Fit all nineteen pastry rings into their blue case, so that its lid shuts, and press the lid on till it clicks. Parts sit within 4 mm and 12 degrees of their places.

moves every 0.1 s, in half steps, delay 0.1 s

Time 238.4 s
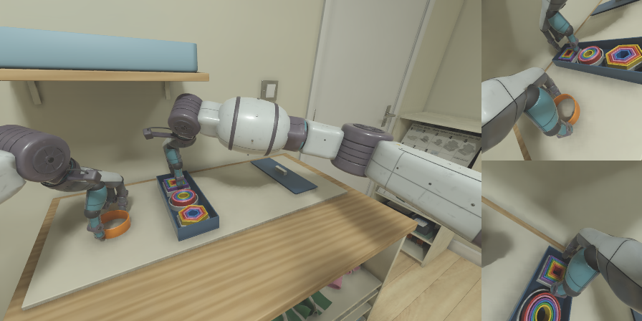C524 R450582409499600500452500588049t521511653i521605655m509555580e578544377 L423589360500600500495500400048t521489653i522395655m509446589e396556224

R518476498m500499509 L502464501m500500496
R533486497m500500506 L505456504m500500496
R553494494m500500504e551492512 L515456512500504500500m500500496
R573498493498500499500 L528464521500508500500
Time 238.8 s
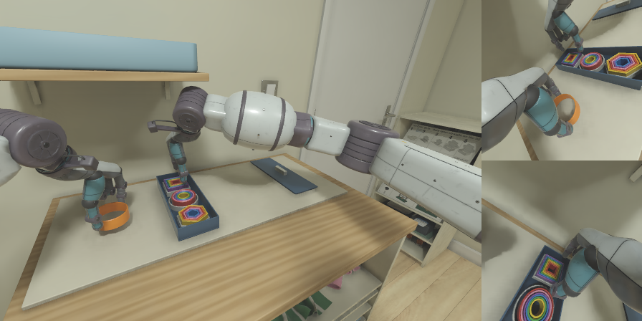C524 R454578408499600500452499588050t521509653i521607655m509554591e581543377 L423582360500600500494500400048t522489654i522395655m509446584e396553225

R591498491 L543476533500510500500m500500496
R604500489 L555486542500510500500
R609500489m500500501e605502509 L567494550500510500500e509496561
R610500490e607498505 L571498552500508500500m500498498e514494567
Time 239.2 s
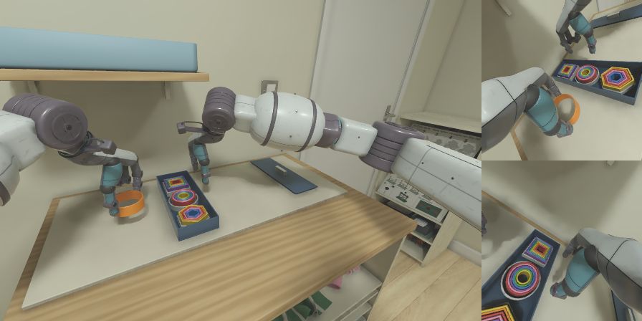C524 R471578406499600501452499588051t521509653i521607655m509554592e599543380 L431578366500600500488500401048t522489654i522395655m509446580e397552234

R611498488e607500499 L572500552500508500500e516498572
R611498488e606504495 L572498554500510500500e520500573
R611500488e604504489 L574500555500510500500e521500570
R610500490e602502484 L572502552502510501500e523500566
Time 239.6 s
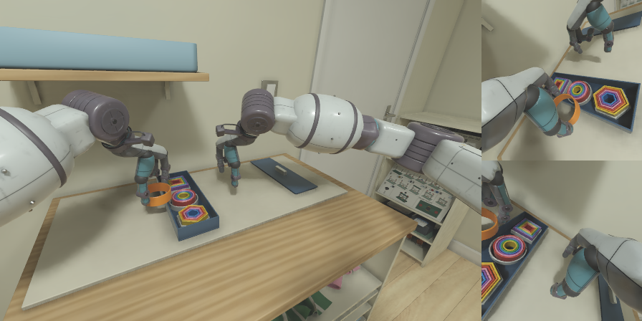C524 R496578403499600501452499588051t521509653i521607655m509554593e621544380 L448577378500600499481500402049t522489654i522395655m509444578e401551248

R610500490e606502479 L561506544502510501500e520504554
R611498488 L547506534501508498500e518504545
R609500487 L530508522501508498500
R609500487 L519508513
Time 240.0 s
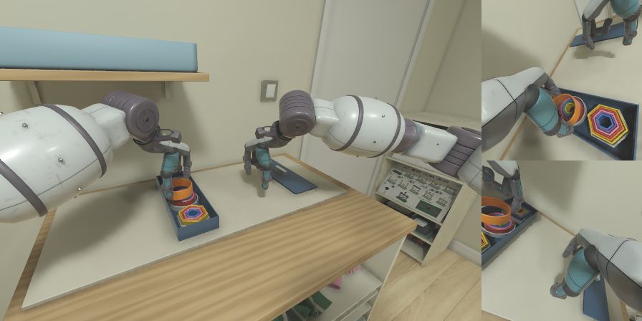C524 R519578401499600501452499588051t521509653i521607655m509554593e644544376 L460578387500600500474500403049t522489654i522395655m509444578e405551261

R611500488 L509506505502504501500
R611498488e602494450
R611498488 L502502501
R609496489
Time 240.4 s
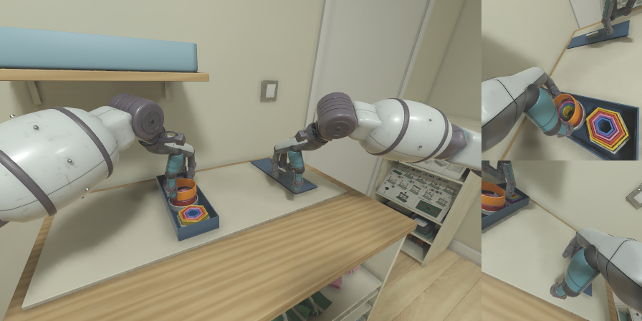C524 R542578398499600501452499588051t521509653i521607655m509554593e666546367 L461579388500600501472500404049t522489654i522395655m509444578e406552263

R609502487 L500502500
R608500491
R606500490
R598498489
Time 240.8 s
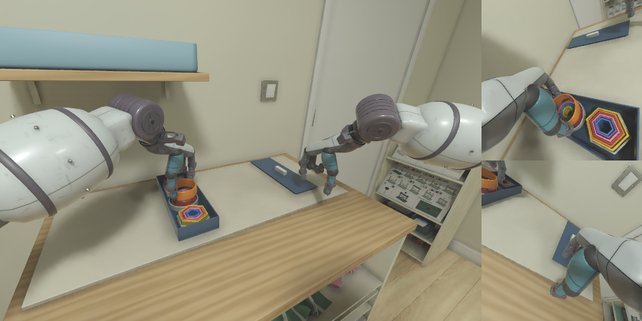C524 R564578396500600500452499588051t521509653i521607655m509554593e687546353 L461580388500600501472501404049t522489654i522395655m509444578e406552263

R581498489
R562500495499500497500
R539502497
R524502498
